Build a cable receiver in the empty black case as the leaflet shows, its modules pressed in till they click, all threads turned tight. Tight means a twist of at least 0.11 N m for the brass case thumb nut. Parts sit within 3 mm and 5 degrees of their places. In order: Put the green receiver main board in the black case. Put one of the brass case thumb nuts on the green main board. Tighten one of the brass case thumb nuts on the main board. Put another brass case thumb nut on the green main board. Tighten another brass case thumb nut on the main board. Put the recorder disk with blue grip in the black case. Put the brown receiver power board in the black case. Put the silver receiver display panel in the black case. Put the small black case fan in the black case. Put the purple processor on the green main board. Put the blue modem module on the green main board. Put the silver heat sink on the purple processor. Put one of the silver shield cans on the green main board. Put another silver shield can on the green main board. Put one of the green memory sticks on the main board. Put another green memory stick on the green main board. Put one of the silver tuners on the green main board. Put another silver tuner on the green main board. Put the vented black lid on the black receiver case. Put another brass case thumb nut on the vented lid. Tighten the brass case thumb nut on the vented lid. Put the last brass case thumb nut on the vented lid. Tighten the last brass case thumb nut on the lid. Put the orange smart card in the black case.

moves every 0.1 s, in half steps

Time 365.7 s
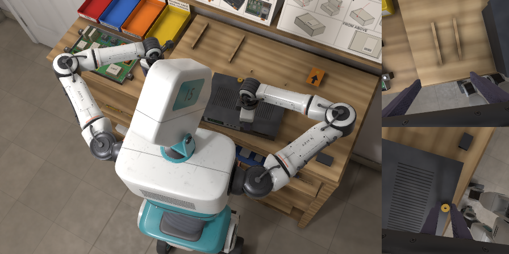C563 R524843422500600500477500403027e587763384 L439837467500600500585500448128e370757440

hold
R500498500500492500500
R500498500500456500500
R500498500500416500500
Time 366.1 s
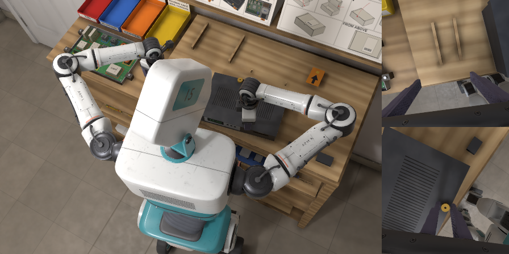C563 R524842422500600500501500400027e587763384 L439837467500600500585500448128e370757440

R502500499500398500500
R502500499500396500500e498500501
R500500500500396500500
R498500501500394500500
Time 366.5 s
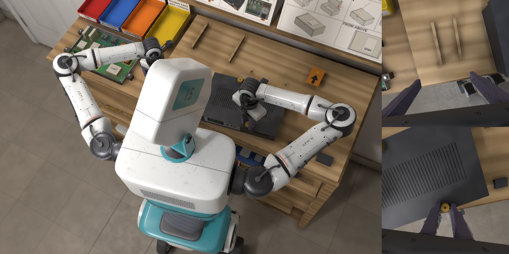C563 R524842422500600500573500431027e587764384 L439837467500600500585500448128e370756440

R500500500500394500500
R500500500500396500500e498500501
R500500500500396500500
R500500500500394500500
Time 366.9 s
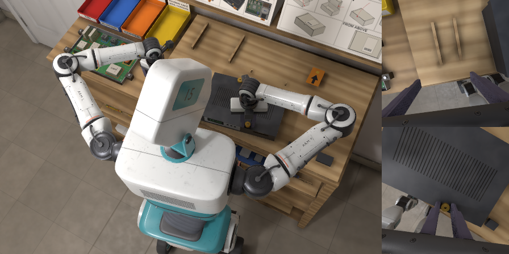C563 R524842422501600500600499505027e587764384 L439837467500600500585500448128e370756440

R500500500498394501500
R500500500498396501500e498500501
R500500500500396500500
R500500500500394500500
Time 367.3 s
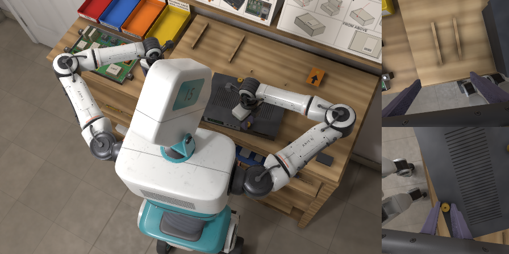C563 R524842422501600500565500576027e587765384 L439837467500600500585500448128e370757440

R500500500500394500500e500500500
R500500500500396500500
R500500500498396501500
R500500500498394501500e500502500
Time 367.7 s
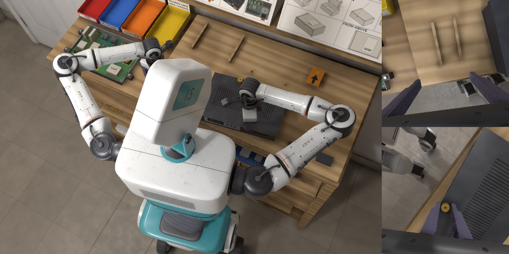C563 R524842422500600500490500600027e587766384 L439837467500600500585500448128e370756440

R500500500500394500500
R500500500500396500500
R500500500500396500500e500500500
R500500500500396500500
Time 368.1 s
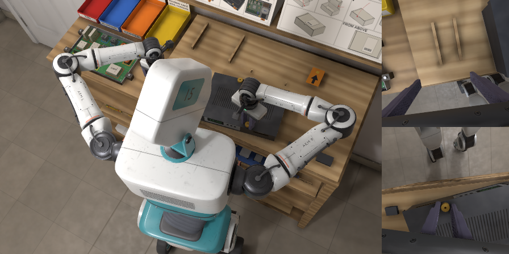C563 R524842422500600500421500562027e587766384 L439837467500600500585500448128e370756440

R500500500500394500500
R500500500498394501500
R500500500500396500500e498498501
R500500500500402500495
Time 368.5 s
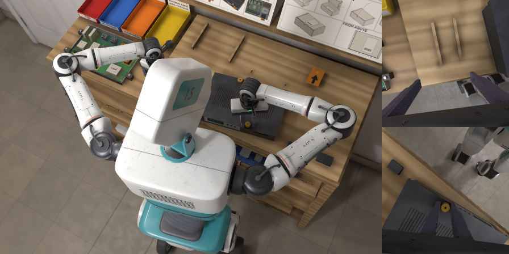C563 R524842422500600500401500486027e587766383 L439837467500600500585500448128e370756440

R500500500500440500500
R500502500500480500500
hold
hold
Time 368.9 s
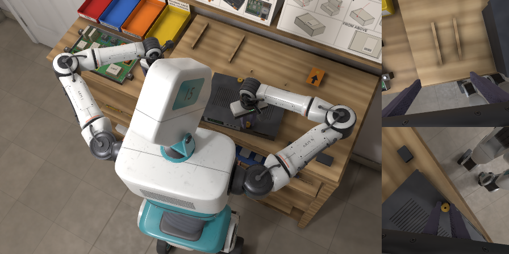C563 R524843422500600500405500469022e588766383 L439837467500600500585500448128e370756441

R500500500500500500495
hold
R500500500500500500495
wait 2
R500500500500546500500
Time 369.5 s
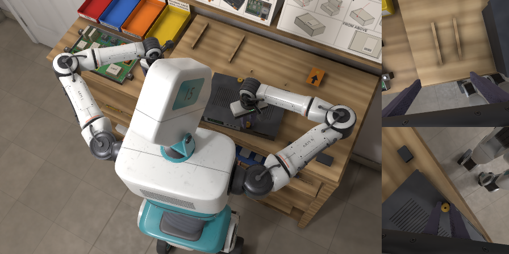C563 R524843422500600500404500473021e587766383 L439837467500600500585500448128e370756441

R500500500500590500500
R500500500500604500500e497496502
R500500500500606500500
R500500500500606500500
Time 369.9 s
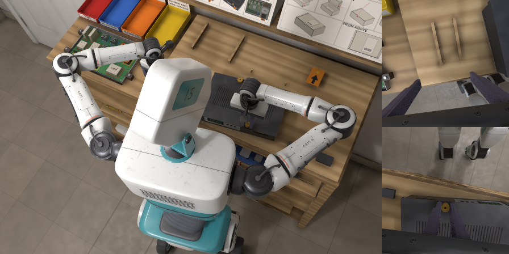C563 R524843422500600500414500551021e587766383 L439837467500600500585500448128e370756441

R500500500500604500500e497496502
R500500500500604500500
R500500500500606500500
R500500500500606500500e497498502
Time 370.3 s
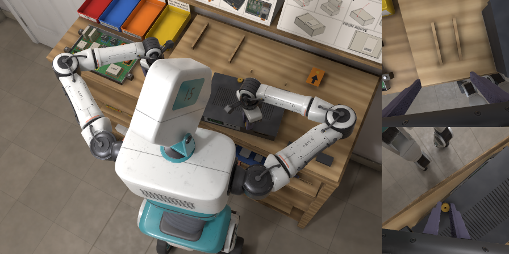C563 R524843422500600500477500597021e587766383 L439837467500600500585500448128e370756440

R500500500500604500500
R500500500500604500500
R500500500500606500500e497496502
R500500500500606500505
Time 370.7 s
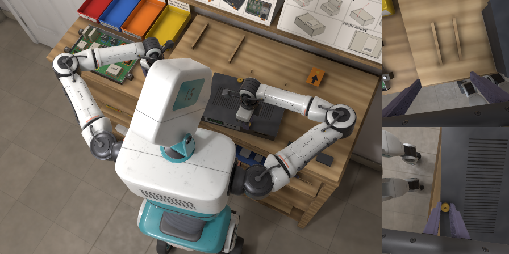C563 R524843422500600500555500584021e587765384 L439837467500600500585500448128e370756440

R500500500500604500500
R500500500500604500500e497496502
R500500500500606500500
R500500500500606500500
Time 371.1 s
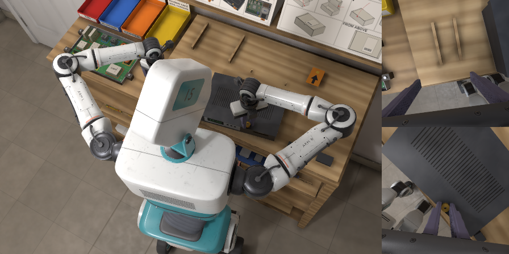C563 R524843422500600500598500518021e587765383 L439837467500600500585500448128e370757440

R500500500500604500500
R500500500500604500500e497494502
R500500500500606500500
R500500500500606500500
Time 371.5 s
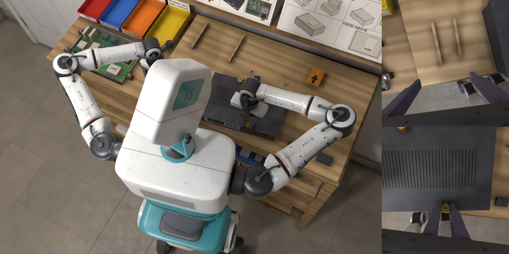C563 R524843422500600500581500442021e587764383 L439837467500600500585500448128e370756440

R500500500500604500500
R500500500500604500500e497494502
R500500500500606500500
R500500500500606500500
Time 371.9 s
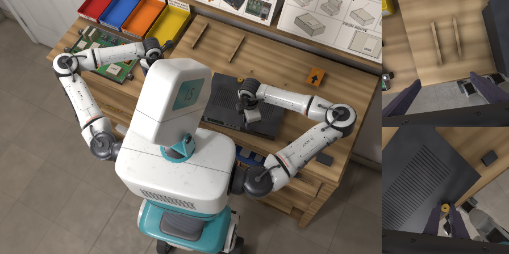C563 R524843422500600500514500401021e587764383 L439837467500600500585500448128e370756440

R500500500500598500510
R500500500500560500506e497496502
R500500500500520500500
hold
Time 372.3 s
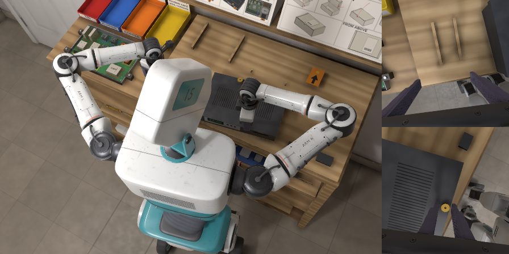C563 R524843422500600500477500403031e587763383 L439837467500600500585500448128e370756440

R500500500500492500500
R500498500500454500500
R500498500499412498500
R502498499499396498500e500496500
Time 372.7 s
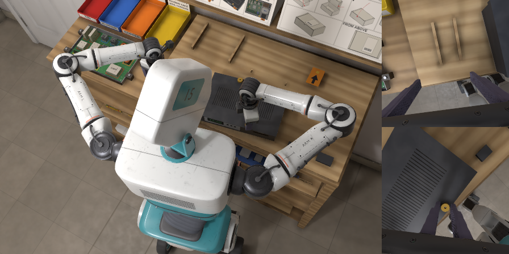C563 R524842422501600500522499402027e587764384 L439837467500600500585500448128e370756440

R500500500500394500500
R500500500500392500500
R500500500500392500500
R500500500498392501500
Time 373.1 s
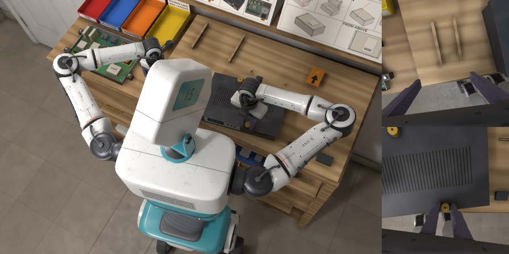C563 R524842422501600500587499450027e587764384 L439837467500600500585500448128e370757440

R500500500498392501500e502498499
R500500500500392500500
R500500500501392502500
R500500500500394500500
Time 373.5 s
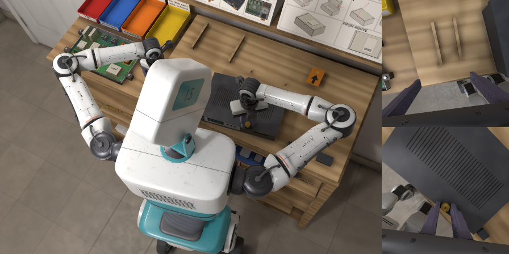C563 R524842422500600500595500530027e587765384 L439837467500600500585500448128e370756440

R500500500500394500500e500498500
R500500500500392500500
R500500500500392500500
R500500500498392501500
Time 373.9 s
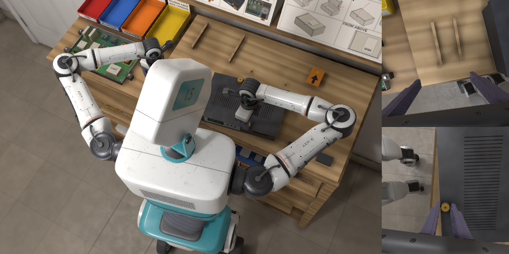C563 R524842422500600500542500591027e587765384 L439837467500600500585500448128e370756440

R500500500498392501500e498498501
R500500500500394500500
R500500500500394500500
R500500500500392500500
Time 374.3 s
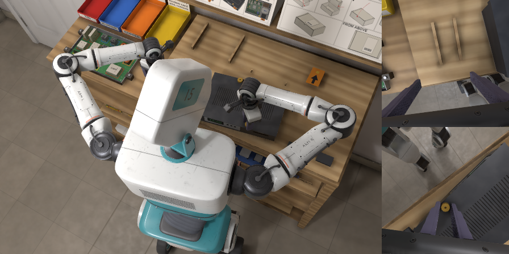C563 R524842422500600500462500593027e587766384 L439837467500600500585500448128e370756440

R500500500500392500500
R500500500500392500500e498500501
R500500500500392500500
R500500500500392500500
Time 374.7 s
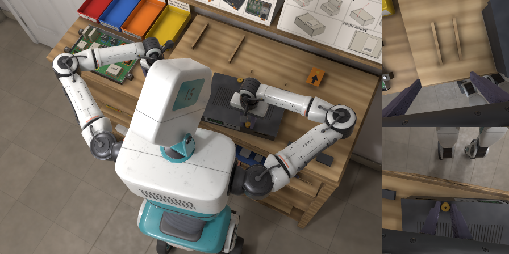C563 R524842422500600500406500535027e587766383 L439837467500600500585500448128e370757440

R500500500500394500500e498498501
R500500500500394500500
R500500500500392500500
R500500500499392498500
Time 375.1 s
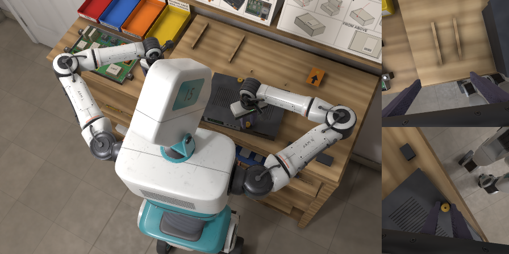C563 R524842422500600500411500454027e588767383 L439837467500600500585500448128e370756440

R500500500499400498495e496498505
R500502500500438500500
hold
R500502500500498500495
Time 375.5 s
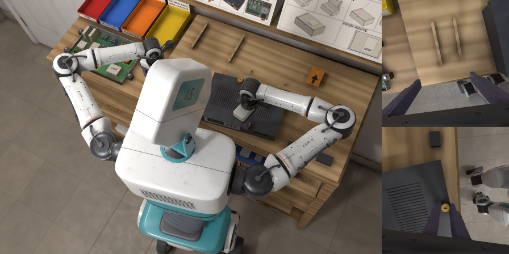C563 R524843422500600500434500425021e587767383 L439837467500600500585500448128e370756440

hold
R500500500
R500500500500500500495
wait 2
R500500500500546500500
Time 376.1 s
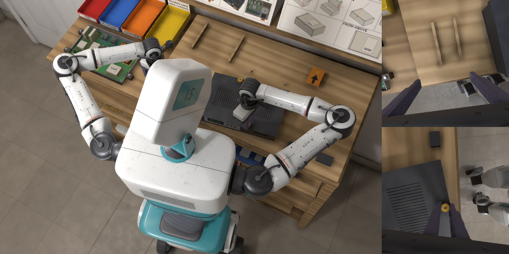C563 R524843422500600500434500425020e587767384 L439837467500600500585500448128e370756440

R500500500500590500500
R500500500500604500500e498498501
R500500500500604500500
R500500500500604500500
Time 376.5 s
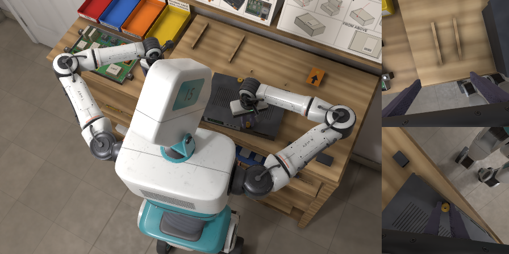C563 R524843422500600500401500489020e587767384 L439837467500600500585500448128e370756440

R500500500500606500500e498496501
R500500500500606500500
R500500500500604500500
R500500500500604500500e498496501
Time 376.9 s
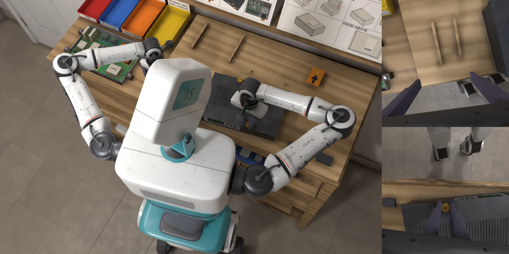C563 R524843422500600500423500564020e587767384 L439837467500600500585500448128e370756440

R500500500502606499500
R500500500502606499500
R500500500500604500500e498498501
R500500500500604500500
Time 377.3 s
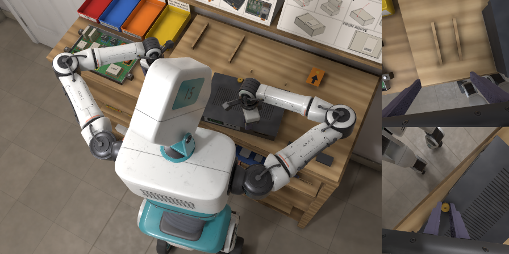C563 R524843422500600500494500600020e587766384 L439838467500600500585500448128e370756441

R500500500500606500500
R500500500500606500500e498496501
R502500499500604500500
R502500499500604500500
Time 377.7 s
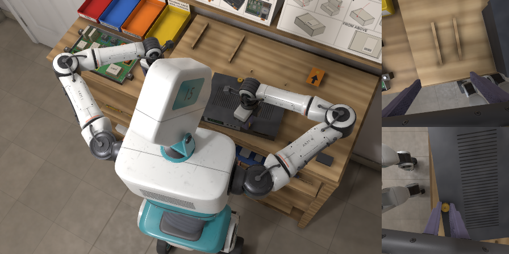C563 R524843422500600500568500574020e587765384 L439837467500600500585500448128e370756441

R500500500500606500500e498498501
R500500500500606500500
R500500500500604500500
R500500500500604500500e498496501
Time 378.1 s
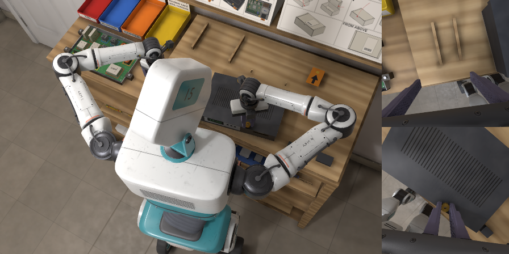C563 R524843422500600500600500502020e587765384 L439837467500600500585500448128e370756441

R500500500500606500500
R500500500500606500500
R500500500500606500500e499494498
R500500500500606500500
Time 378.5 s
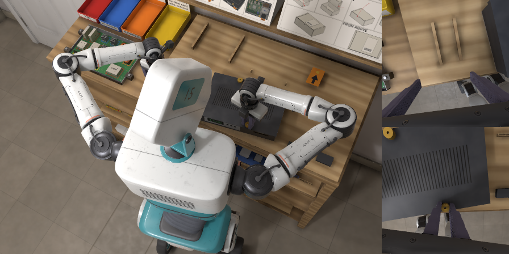C563 R524843422500600500571500429021e587764383 L439838467500600500585500448128e370757440

R500500500499600498500
R500498500500562500505
R500498500500522500500
R500500500500504500505
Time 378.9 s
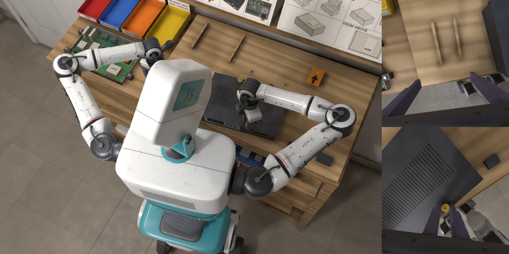C563 R524843422500600500530500405021e587764383 L439837467500600500585500448128e370757440

R500500500500500500505
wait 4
R500500500500500500510
R500500500500500500505
hold
hold
hold
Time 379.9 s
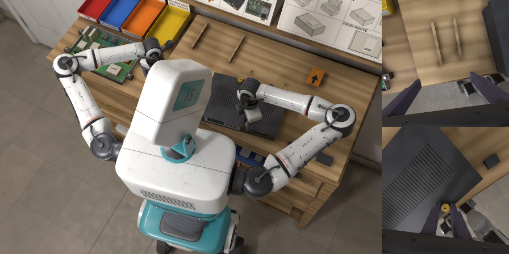C563 R524843422500600500530500405026e587764383 L439837467500600500585500448128e370757440

hold
R500494500
R500484500
R504480502501496497500
R513486508503490493500
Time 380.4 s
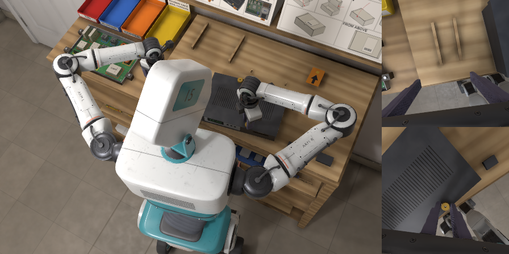C563 R524840423501600500531500405026e587763383 L439837467500600500585500448128e370757440

R524492515503484491500
R534494523505478485500
R541492526508474483538
R540492528510470482500
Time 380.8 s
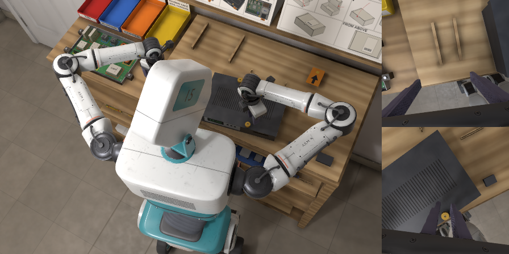C563 R531838427510599505546500411026e587761383 L439837467500600500585500448128e370757440

R541492530511470483500e503486493
R541492530512472482500
R541492530513472484500
R540492528513470484500
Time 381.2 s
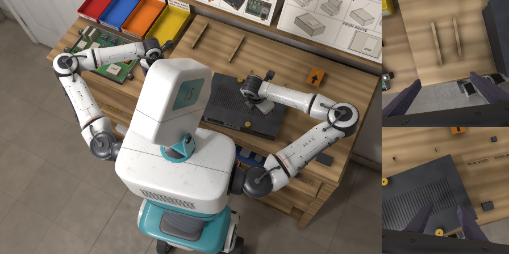C563 R540836434521596517565500424064e588759381 L439837467500600500585500448128e370756440

R541492533514470486500
R542494535516472487500
R550496539516472487500
R556498545516472487500
